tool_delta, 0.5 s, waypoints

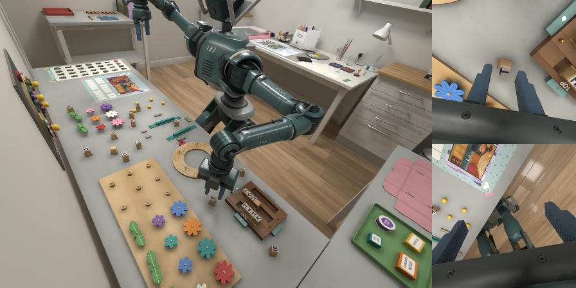R -344 316 1160, 0 100 1, 9 -1 100, 110. L 63 542 371, -1 100 0, 94 0 -35, 34. Base. Camera 598, 9 66 74, 99 -13 0

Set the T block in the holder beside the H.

R500500500 L500502527500500500500 B500500500
